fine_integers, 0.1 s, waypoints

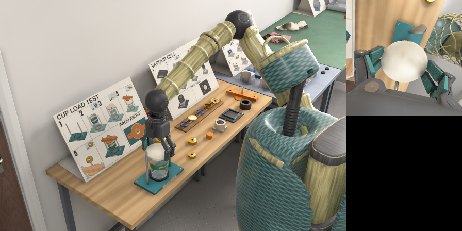R 464 229 135, -1 1 -100, -99 -16 0, 99. Camera -505 1040 1139, 61 -56 -55, -68 -73 -1
46360,22855,13535,-23929,20336,134,9890

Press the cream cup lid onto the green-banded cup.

46505,22857,13264,-23843,20390,176,11200
